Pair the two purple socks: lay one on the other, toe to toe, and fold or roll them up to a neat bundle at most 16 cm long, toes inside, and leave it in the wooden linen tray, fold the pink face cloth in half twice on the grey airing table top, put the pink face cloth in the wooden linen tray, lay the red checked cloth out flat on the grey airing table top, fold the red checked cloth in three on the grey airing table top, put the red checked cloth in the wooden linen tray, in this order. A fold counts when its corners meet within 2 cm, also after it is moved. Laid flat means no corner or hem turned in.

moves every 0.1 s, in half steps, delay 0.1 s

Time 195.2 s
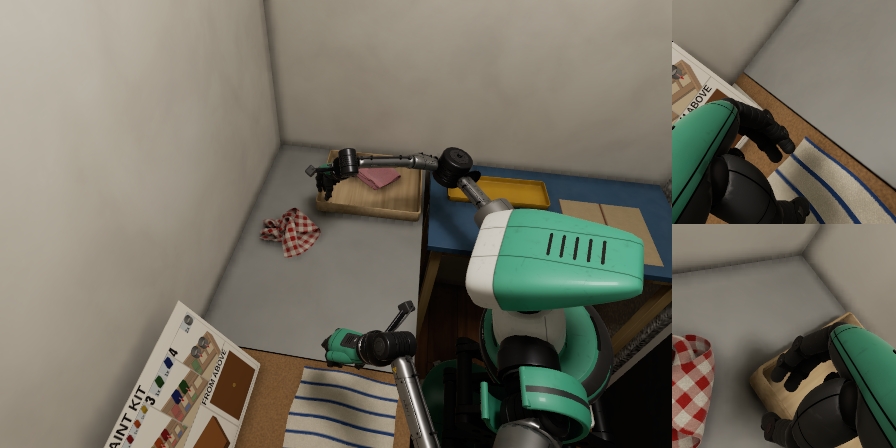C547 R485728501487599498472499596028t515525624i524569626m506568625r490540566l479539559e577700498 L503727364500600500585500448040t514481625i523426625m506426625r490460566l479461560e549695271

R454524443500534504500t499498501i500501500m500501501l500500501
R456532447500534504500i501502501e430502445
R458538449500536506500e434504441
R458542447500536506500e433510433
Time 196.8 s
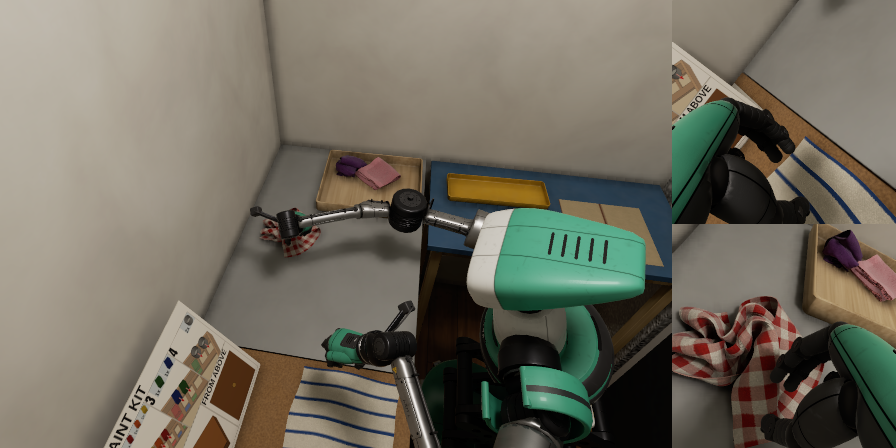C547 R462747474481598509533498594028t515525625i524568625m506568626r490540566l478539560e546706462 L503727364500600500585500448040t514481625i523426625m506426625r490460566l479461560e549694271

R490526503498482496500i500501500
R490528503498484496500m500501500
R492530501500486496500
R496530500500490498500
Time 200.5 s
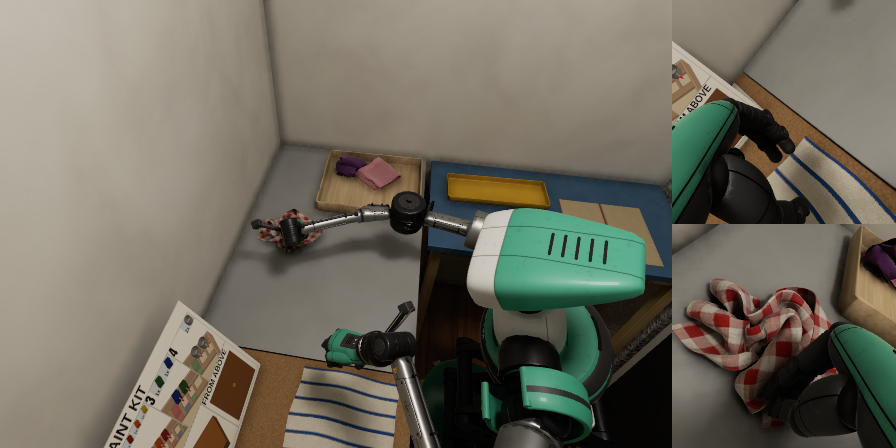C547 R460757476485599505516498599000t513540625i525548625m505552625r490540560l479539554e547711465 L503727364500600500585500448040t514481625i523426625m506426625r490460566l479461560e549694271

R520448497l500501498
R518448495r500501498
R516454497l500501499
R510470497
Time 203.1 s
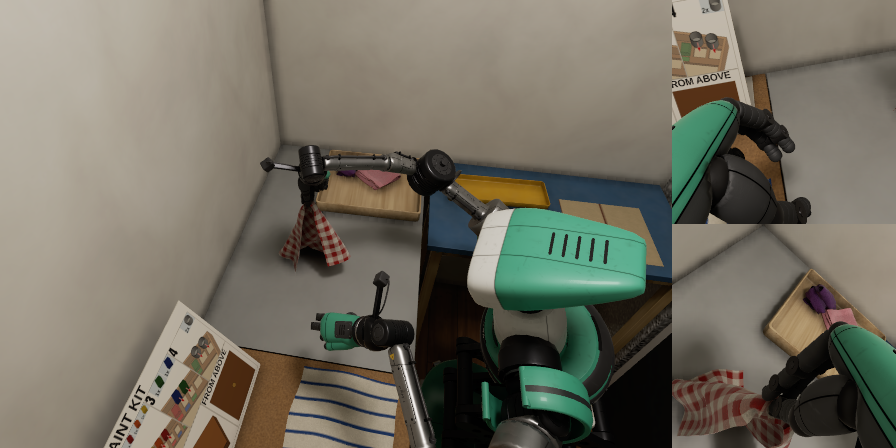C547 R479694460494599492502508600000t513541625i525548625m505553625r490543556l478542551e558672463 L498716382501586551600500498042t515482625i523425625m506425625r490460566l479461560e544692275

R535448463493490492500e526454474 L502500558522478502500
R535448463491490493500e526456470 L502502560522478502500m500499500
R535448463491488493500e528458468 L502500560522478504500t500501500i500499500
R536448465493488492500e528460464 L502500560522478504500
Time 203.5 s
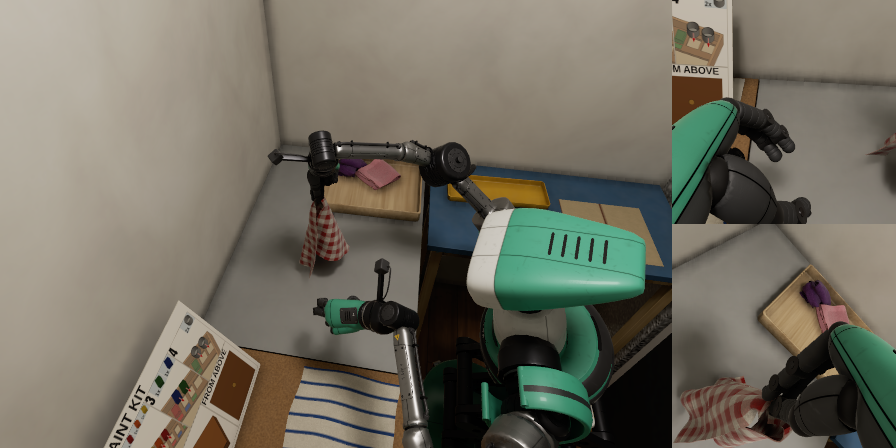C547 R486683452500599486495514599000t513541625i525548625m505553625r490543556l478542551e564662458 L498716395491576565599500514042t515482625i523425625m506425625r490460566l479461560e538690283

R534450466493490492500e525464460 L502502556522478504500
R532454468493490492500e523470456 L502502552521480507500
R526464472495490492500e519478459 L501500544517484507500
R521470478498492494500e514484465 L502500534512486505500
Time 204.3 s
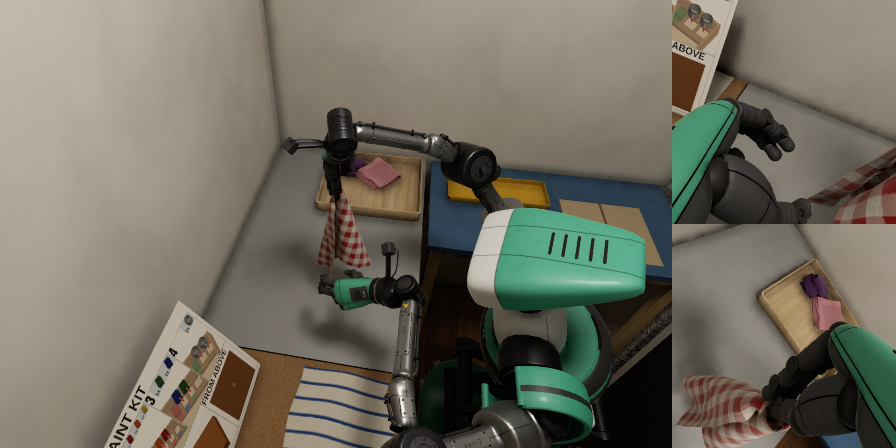C547 R497669442510598480485521597000t513541625i525548625m505553625r490543556l478542551e572651444 L498715413472559576594500535044t515483625i523424625m506424626r490460566l479461560e528688302

hold
hold
hold
hold
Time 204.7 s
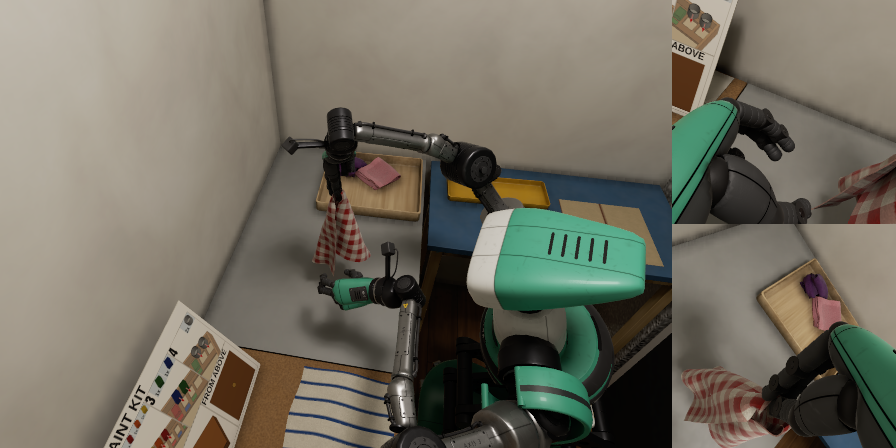C547 R497669442510598480485521597000t513541625i525548625m505553625r490543556l478542551e572651444 L497715413472559576594500535044t515483625i523424625m506424626r490460566l479461560e528688301

hold
hold
hold
hold
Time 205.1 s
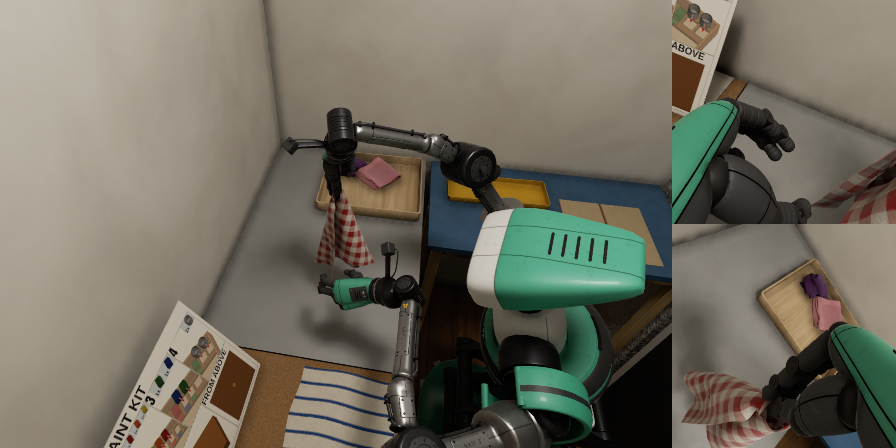C547 R497669442510598480485521597000t513541625i525548625m505553625r490543556l478542551e572651444 L497715413472559576594500535044t515483625i523424625m506424626r490460566l479461560e528688301

hold
hold
hold
hold
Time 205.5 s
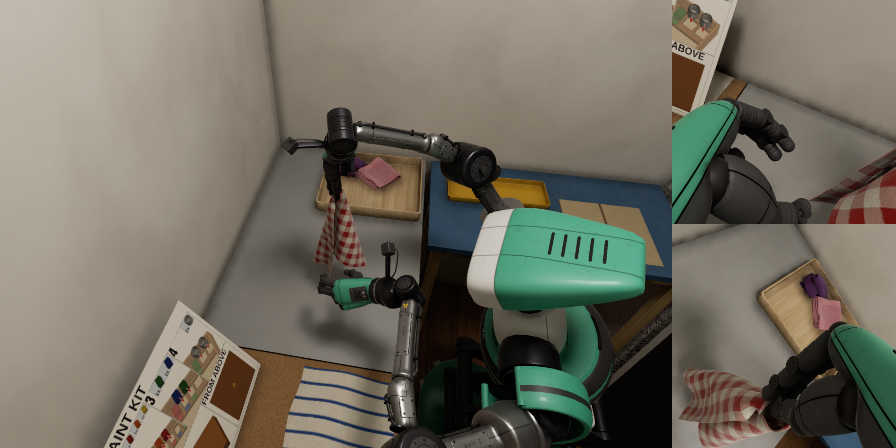C547 R497669442510598480485521597000t513541625i525548625m505553625r490543556l478542551e572651444 L497715413472559576594500535044t515483625i523424625m506424626r490460566l479461560e528688301

hold
hold
hold
hold
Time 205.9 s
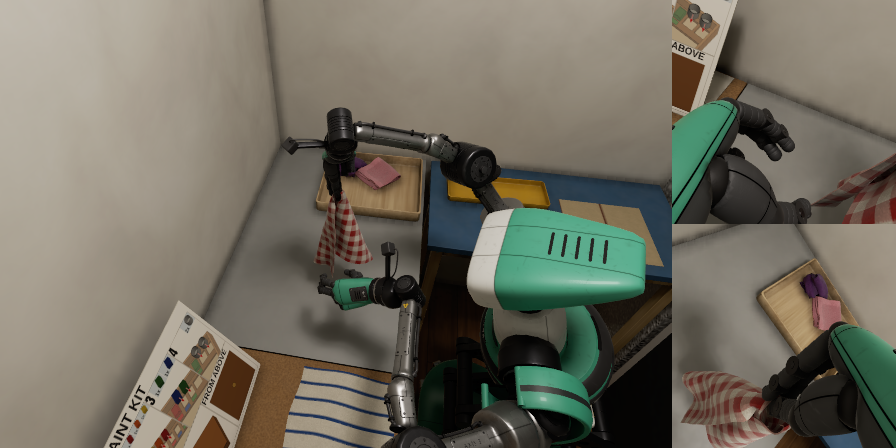C547 R497669442510598480485521597000t513541625i525548625m505553625r490543556l478542551e572651444 L497715413472559576594500535044t515483625i523424625m506424626r490460566l479461560e528688301

hold
hold
hold
hold
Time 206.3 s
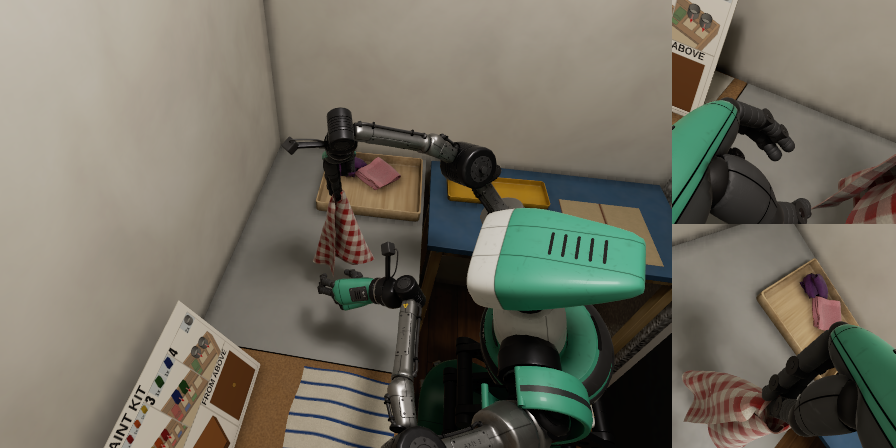C547 R497669442510598480485521597000t513541625i525548625m505553625r490543556l478542551e572651444 L497715413472559576594500535044t515483625i523424625m506424626r490460566l479461560e528688301

hold
hold
hold
hold
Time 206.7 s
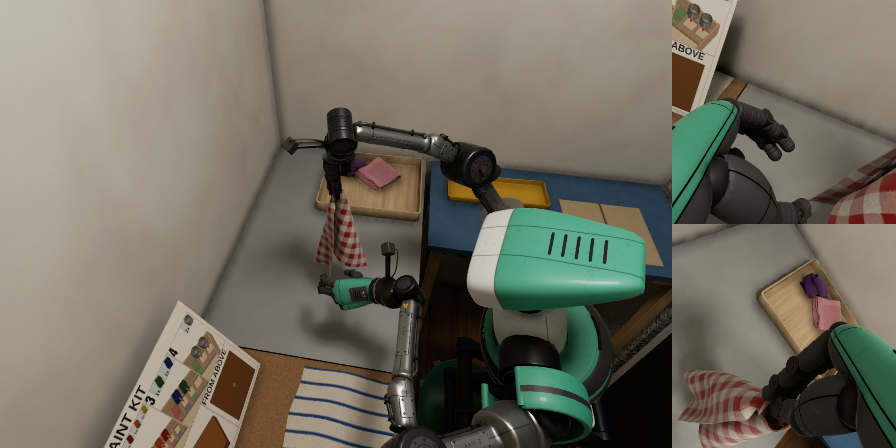C547 R497669442510598480485521597000t513541625i525548625m505553625r490543556l478542551e572651444 L497715413472559576594500535044t515483625i523424625m506424626r490460566l479461560e528688301

hold
hold
hold
hold
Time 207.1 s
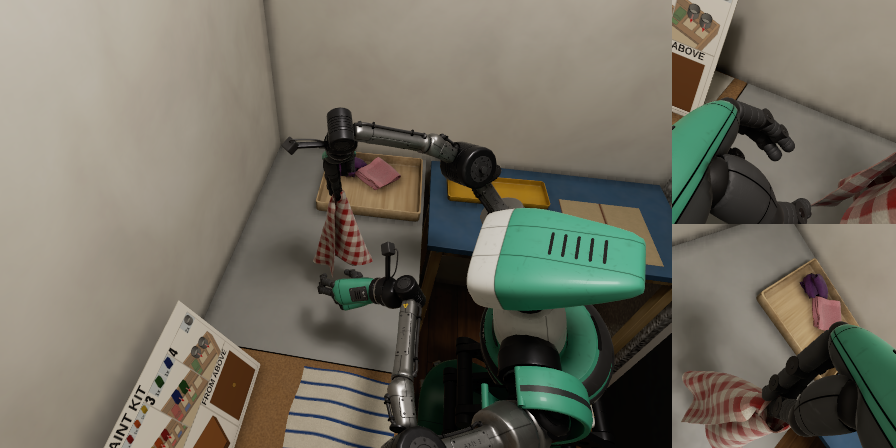C547 R497669442510598480485521597000t513541625i525548625m505553625r490543556l478542551e572651444 L497715413472559576594500535044t515483625i523424625m506424626r490460566l479461560e528688301

hold
hold
hold
hold
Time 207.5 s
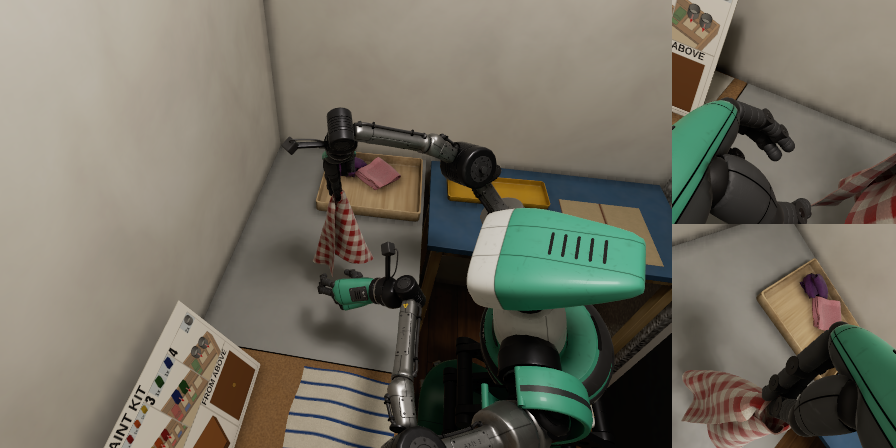C547 R497669442510598480485521597000t513541625i525548625m505553625r490543556l478542551e572651444 L497715413472559576594500535044t515483625i523424625m506424626r490460566l479461560e528688301

hold
L499506510500506500500
L498512522500514502500
L496514526500518502500
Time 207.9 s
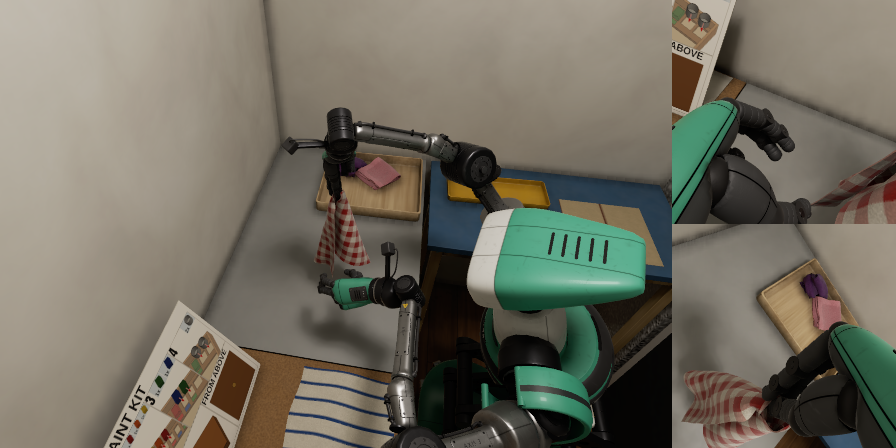C547 R497669442510598480485521597000t513541625i525548625m505553625r490543556l478542551e572651444 L497716414473559576594500533044t515483625i523424625m506424626r490460566l479461560e528688302

L496516526500518500500
L494520532500514500500e491510519
L493526541500508500500t500498500i500502500m500502500e488504527
L493530543500504500500t500495499m500502499
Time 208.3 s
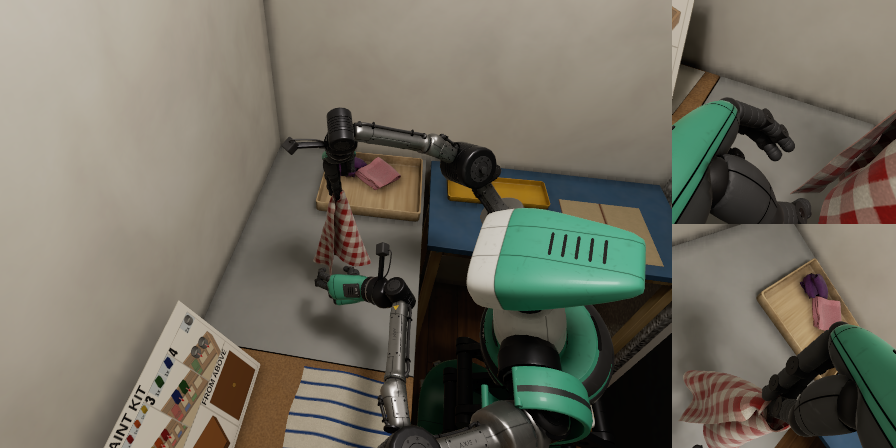C547 R497669442510598480485521597000t513541625i525548625m505553625r490543556l478542551e572651444 L497720420482559579598500522044t515483625i523424625m506424626r490460566l479461560e526691303

L493528541t500497500m500502500
L494526534t500496500i500501500m500502500
L494518527t501488498i500506499m500506499r500500498l500500498
L497508514t500499500i500501500m500501500r499500500l500499500
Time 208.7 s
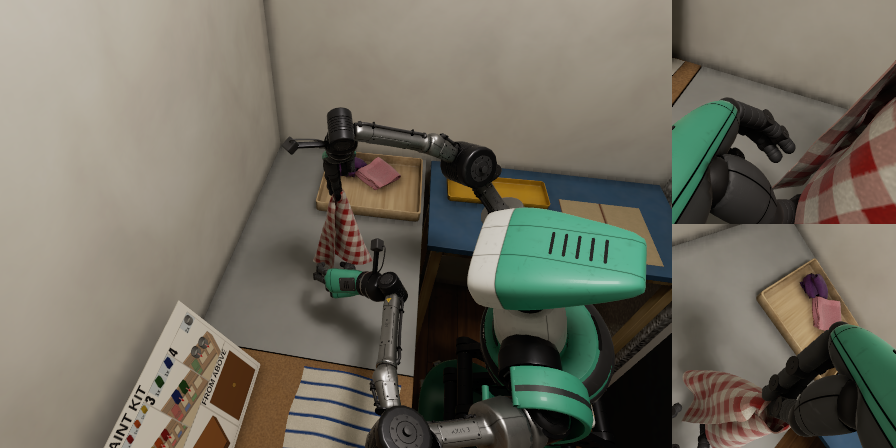C547 R497669442510598480485521597000t513541625i525548625m505553625r490543556l478542551e572651444 L495726429484559579598500520038t515479625i523426625m506426625r490460566l479461560e523693312

Lt500492498i500505499m500504499r500500499l500500499
Lt499505501i500500501m500499501r500500501l500500501
Lt499500501i500501501m500502501
Lt499499501i500503501m500504501
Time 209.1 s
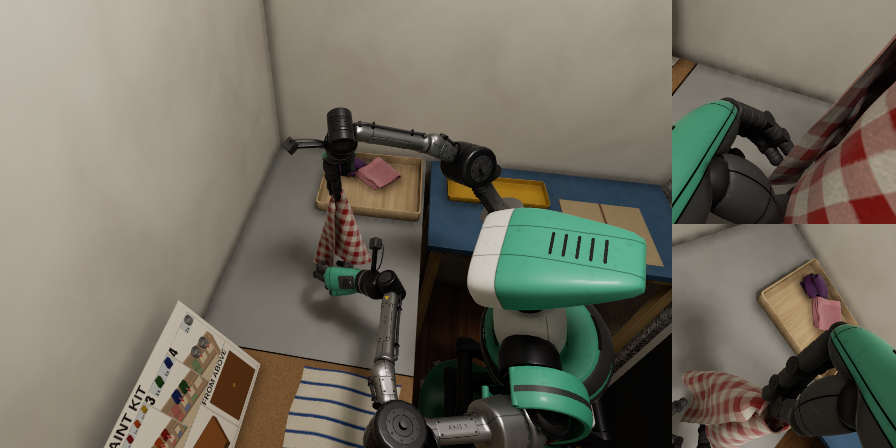C547 R497669442510598480485521597000t513541625i525548625m505553625r490543556l478542551e572651444 L495727431484559579598500520027t516472623i523430625m506430625r490460565l478461559e523694314

Lt500496500i500506500m500505500
Lt500495500i500506500m500506500
Lt500495500i500506500m500506500
Li500506500m500506500
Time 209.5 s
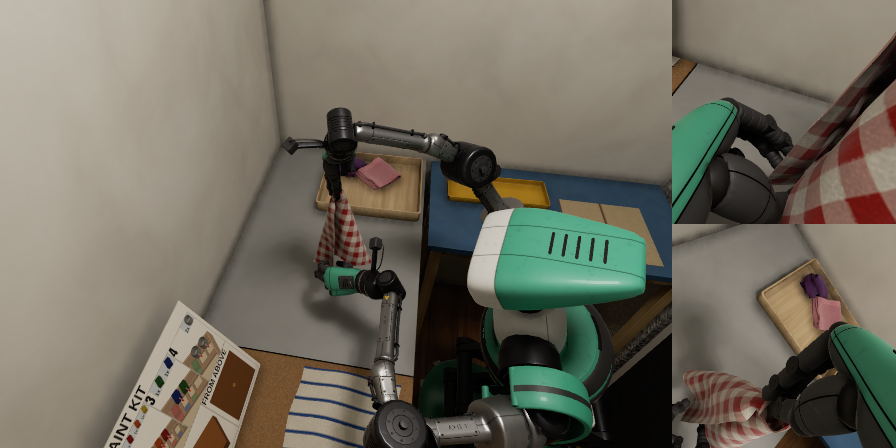C547 R497669442510598480485521597000t513541625i525548625m505553625r490543556l478542551e572651444 L495727431484559579598500520021t515471624i524435626m506434626r490460566l478461559e523694314

Lt500496500i500506500m500506500
Lt500496500i500507500m500506500
Lt500495500i500506500m500506500
Lt500495500i500507500m500506500
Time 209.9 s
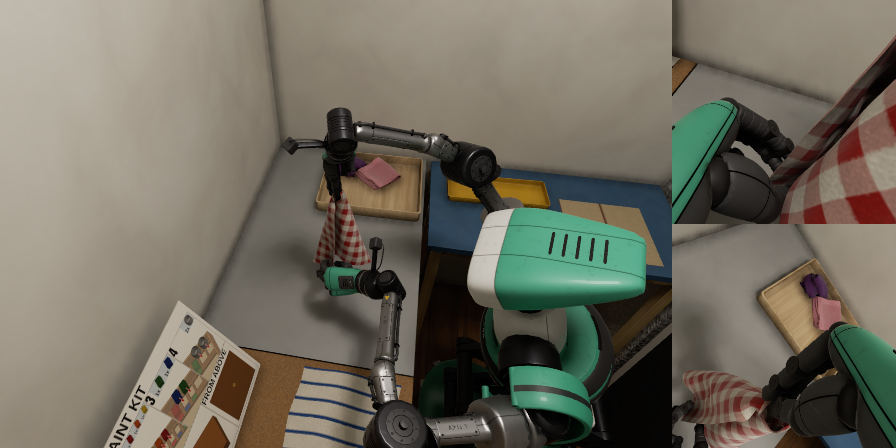C547 R497669442510598480485521597000t513541625i525548625m505553625r490543556l478542551e572651444 L495727431484559579598500520009t515466625i524442626m506442626r490460566l478461559e523694314

Lt500495500i500506499m500506499
Lt500495500i500507499m500506500
Lt500495500i500506499m500506500
Lt500493499
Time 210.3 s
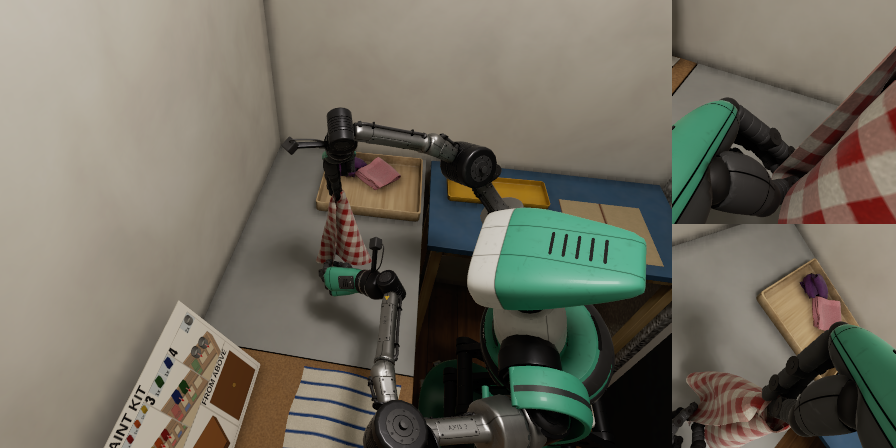C547 R497669442510598480485521597000t513541625i525548625m505553625r490543556l478542551e572651444 L495727431484559579598500520000t515462625i524449626m506448627r490460566l478461559e523694314

Lt501490497i498504498m500505497
Lt502476491i496510496m499512493r500500498l501500498
Lt504464483i495515493m498517489r500500497
Lt505461480i494517491m496519488l501499497
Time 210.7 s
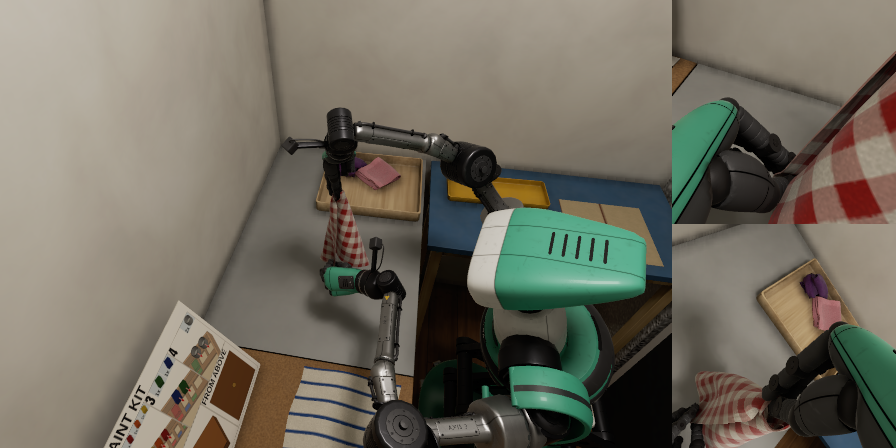C547 R497669442510598480485521597000t513541625i525548625m505553625r490543556l478542551e572651444 L495727431484559579598500520000t515462626i524451625m508450627r490460566l478461559e523694314

Lr500500497
Lr500500497l501500498
Li494517492l500500498
Lt504464481r500500497l500500498
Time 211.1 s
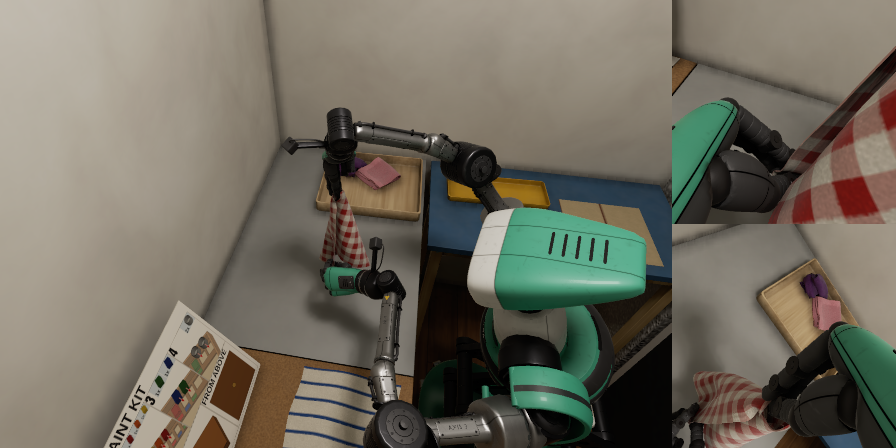C547 R497669442510598480485521597000t513541625i525548625m505553625r490543556l478542551e572651444 L495727431484559579598500520000t515459625i525451625m506451626r490460562l479460556e523694314

Ll500500498
Lr500499497l500499498
Ll500499498
Lr500499498l500499498
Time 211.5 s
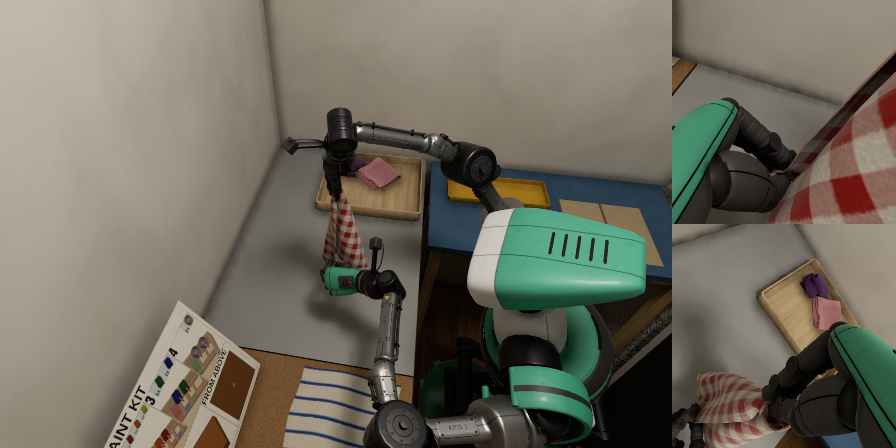C547 R497669442510598480485521597000t513541625i525548625m505553625r490543556l478542551e572651444 L495727431484559579598500520000t515460625i524451625m506451626r490460559l479460553e523694314

Lr500499498
Ll500499499
Lr499499499
Lr499498499
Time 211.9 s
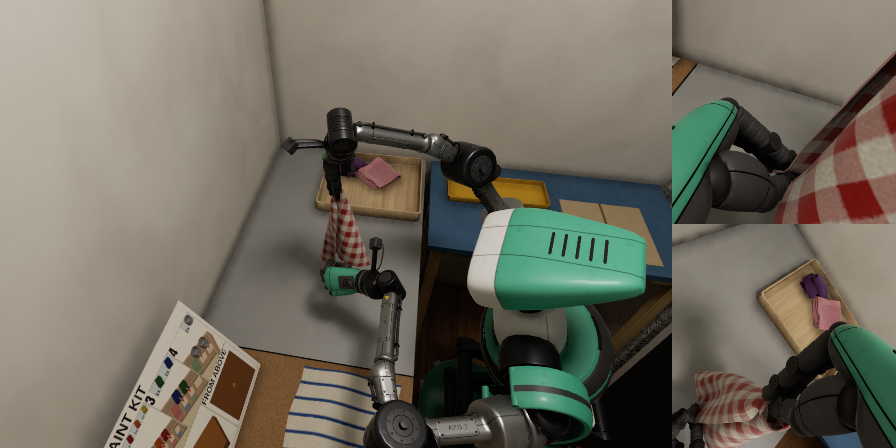C547 R497669442510598480485521597000t513541625i525548625m505553625r490543556l478542551e572651444 L495727431484559579598500520000t515460625i524451625m506451626r490459556l478459551e523694314

R500500500
R496504502502492500500 L494490494496502500500
R490508507504482502500e501502520 L487478489490504499500
R487512511506476504500e504504534 L481470483484506499500
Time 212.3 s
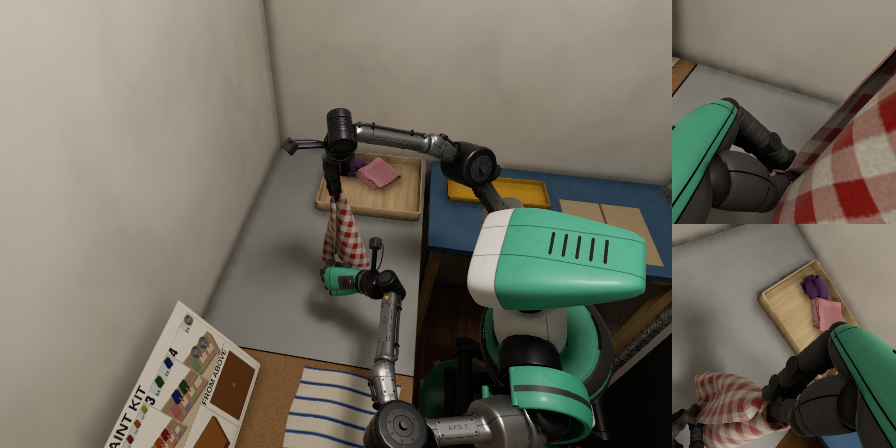C547 R497669442511598481483521596000t513541625i525548625m505553625r490543556l478542551e572651445 L494727430484560579598501519000t515460625i524451625m506451626r490457556l478458551e523694313

R485514515508472505500e507504538 L477466482480508499500
R483514515509470507500e511504539 L475462482480508499500e513464491
R483514513509468507500e509506543 L477462482480508499500
R485514513507468508500e507508546 L476462480478508502500
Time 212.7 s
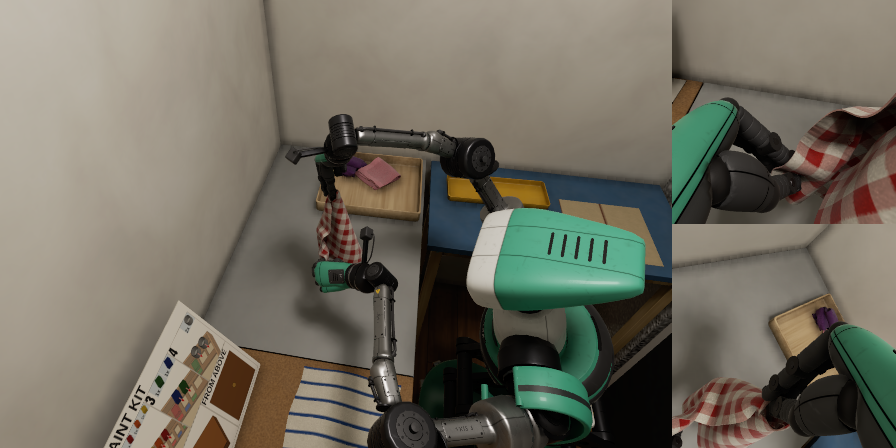C547 R493672445510599489463514592000t513541625i525548625m505553625r490543556l478542551e573652452 L489720426488570571599502514000t515460625i524451625m506451626r490457556l478458551e525687311

R485516513507468508500e507512548 L476462480478508502500
R485516515507468508500m500484491e505516548 L477462482478506502500
R483516515507468508500e506520550 L477462482480506501500
R483516515505468508500e504524550 L479462481480508501500
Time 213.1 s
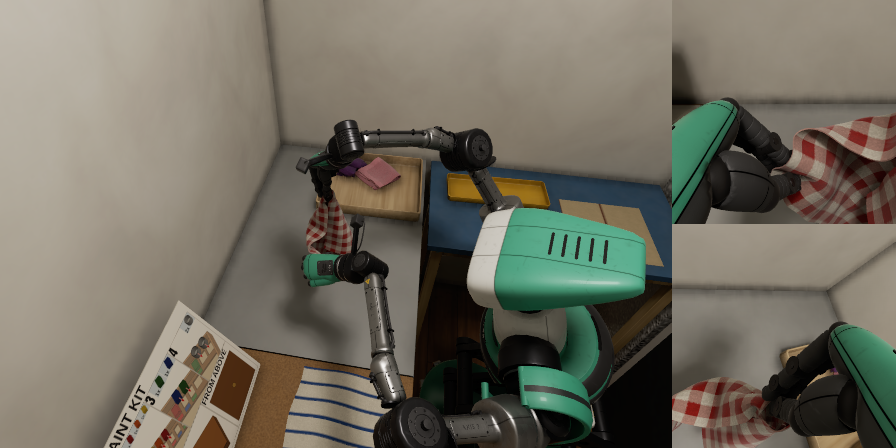C547 R490676448507600496441507581000t513541625i525548625m505553625r490543556l478542551e575655462 L484712421491580559600505508000t515459625i524451625m506452626r490457556l478458551e527682311

R485516515505468510500e504528550 L476462480480508503500
R485514517505468510500e506532550 L477464482478508504500
R483516517505468510500e503534548 L475466484478506504500
R479514518507468508500e499534540 L473468488480506505500
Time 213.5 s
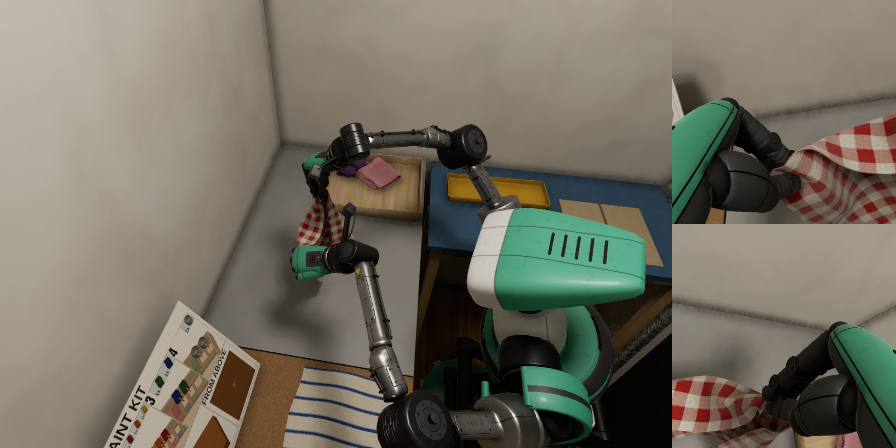C547 R485680453500600502421499562000t513541625i525548625m505553625r490543556l478542551e576662476 L478704416493589545600507500000t515459625i524451625m506452626r490457556l478458551e529677314

R475516516507470508500e494536532 L471476492483506509500
R469516516509470507500e494530525 L468484500485506511500
R463514519511470507500 L462492505487506513500
R463512519513470507500 L463494509489506515500
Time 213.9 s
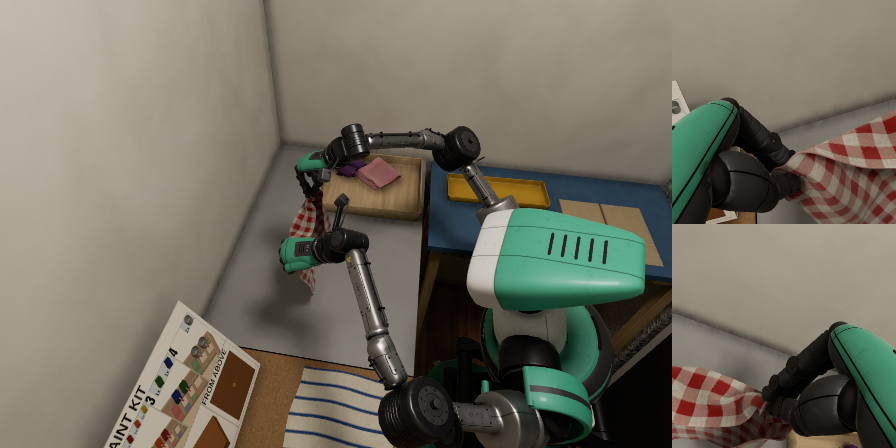C547 R480683456494600506411492544000t513541625i525548625m505553625r490543556l478542551e575668480 L472700415490593534599512495000t515459625i524451625m506452625r490457556l478458551e529675317

R463514517513470507500 L465496509489506515500
R461514517513472509500 L465496511489506515500
R461514519511472509500 L463496511489504515500m498517490
R463514521511472509500 L463496511491504515500
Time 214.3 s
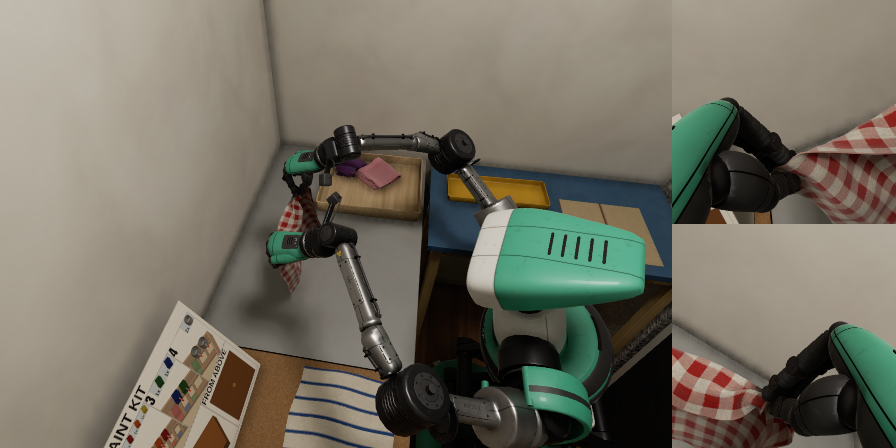C547 R471686460487598514404484522000t513542625i525548625m505553625r490543556l478542551e573672483 L463699416482595527597522489000t515459625i524451625m506452625r490457556l478458551e529675323

R463514521509472511500 L463494511491504515500
R463514519509472511500 L465496509491504515500e502496524
R463514519509472511500 L465496509491504517500
R463514519507472514500e497520510 L465494509491504517500
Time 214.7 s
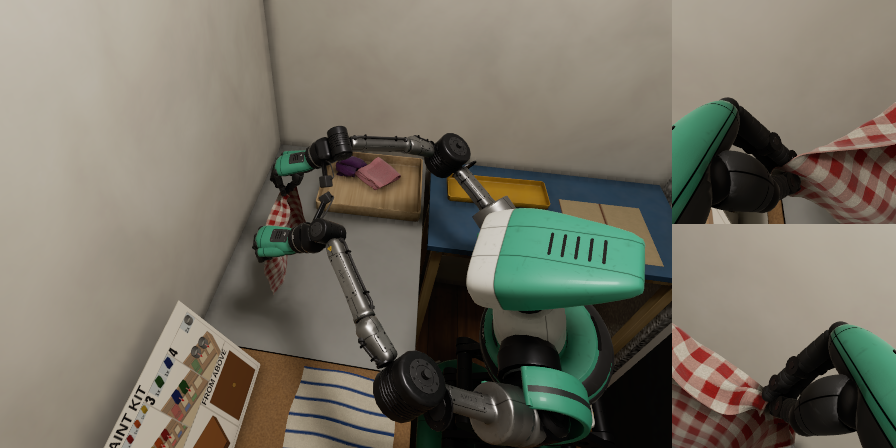C547 R462689465477596517403476500000t513542624i525548625m505553625r490543556l478542551e572677485 L455699418473594520594531484000t515459625i524451625m506452625r490457556l478458551e528676328

R461514519507472514500 L463496509491502515500
R461514521507472514500 L463496511491502515500
R463514521505472514500 L463496511491502517500
R465514521505474514500 L467498508493504517500
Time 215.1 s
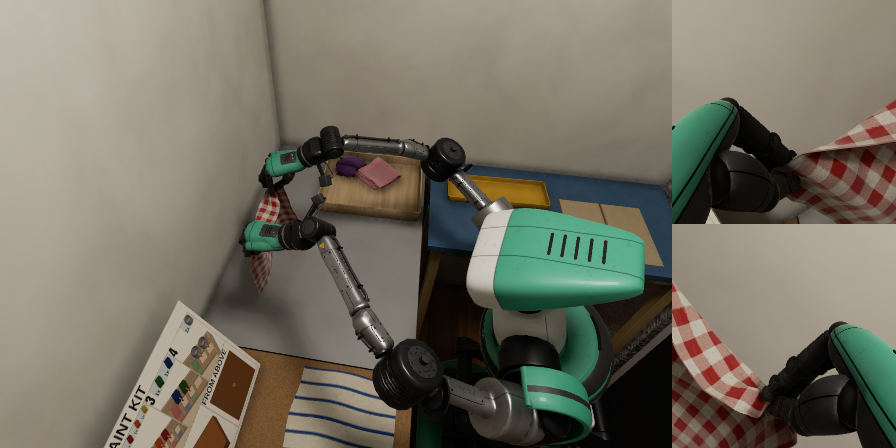C547 R453692469464592516408468478000t513542624i525548625m505553625r490543556l478542551e570682487 L446698420463592514589540479000t515459625i524451625m506452625r490457556l478458551e528677334

R467514518505476512500 L468496506493502515500
R471510514503480510500 L472496506495502512500
R479508512503484510500 L478498506497502510500
R488504507 L488498501
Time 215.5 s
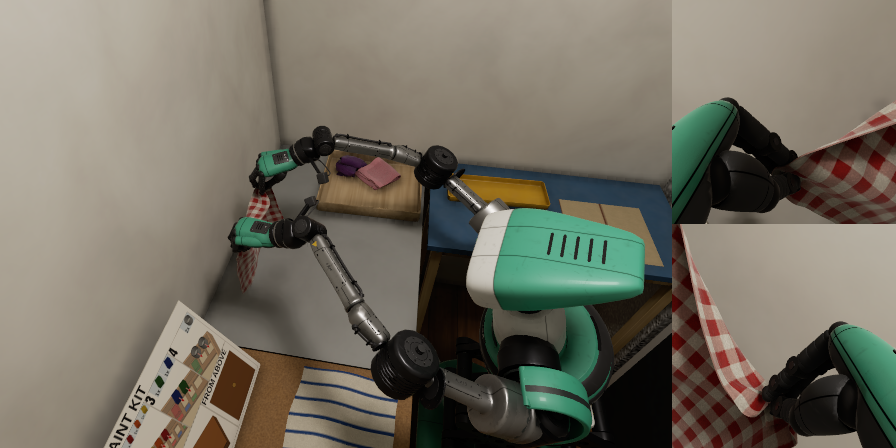C547 R445695473454588511416461461000t513542624i525547625m505553625r490543556l478542551e566688486 L439697422454588511584548475000t514459625i524451625m506452625r490457556l478458551e528679339

R496500502500498502500
L502496500500500502500
L502498500
R502500500
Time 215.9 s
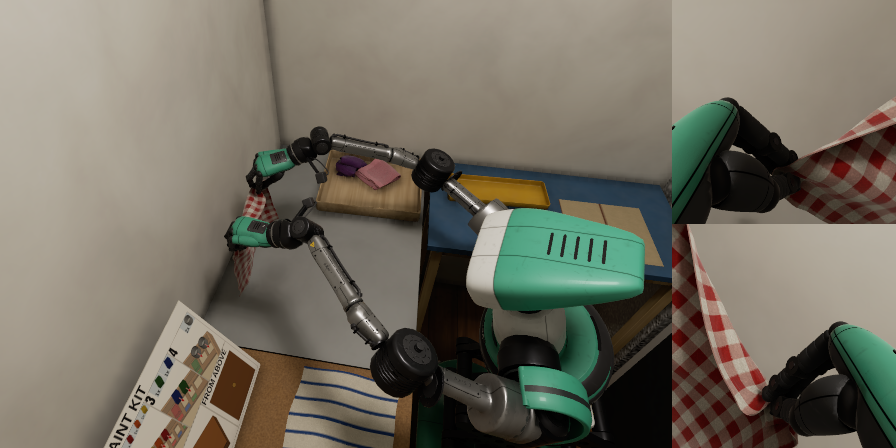C547 R443695473451587510419459458000t513542624i525547625m505553625r490543556l478542551e565690486 L437697422451587510583550475000t514459625i524451625m506452625r490457556l478458551e528680340

hold
hold
hold
hold
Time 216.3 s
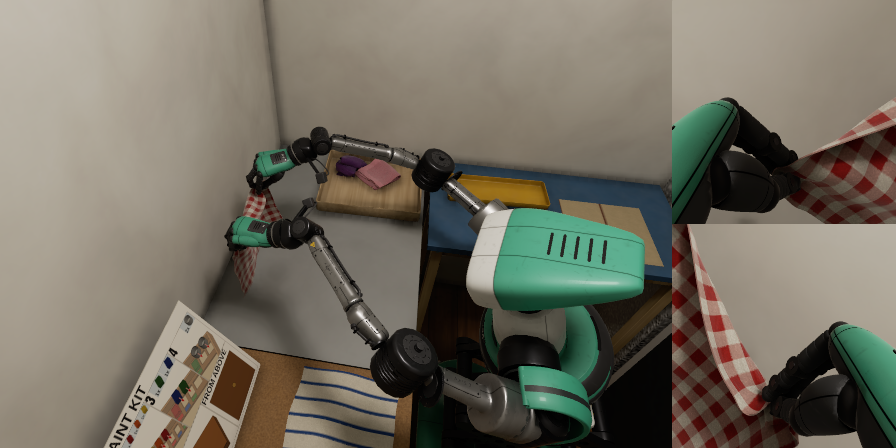C547 R444695473452587510419459458000t513542624i525547625m505553625r490543556l478542551e565690486 L437697422451587510583550475000t514459625i524451625m506452625r490457556l478458551e528680340

hold
hold
hold
hold
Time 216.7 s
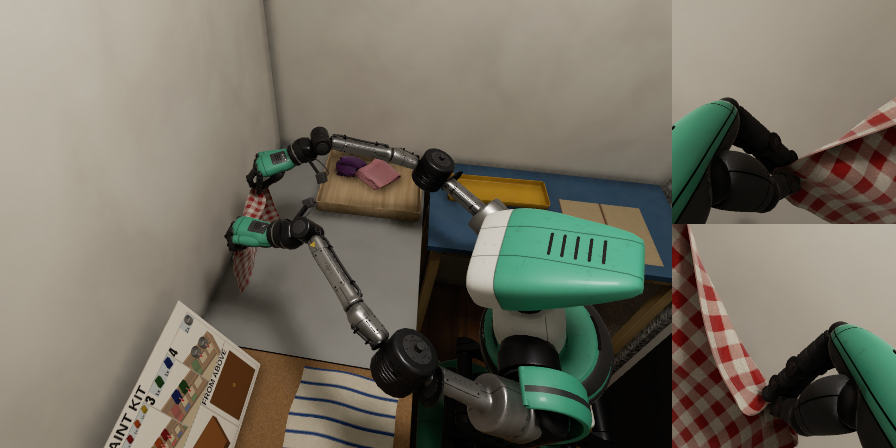C547 R444695473452587510419459458000t513542624i525547625m505553625r490543556l478542551e565690486 L437697422451587510583550475000t514459625i524451625m506452625r490457556l478458551e528680340

hold
hold
hold
hold
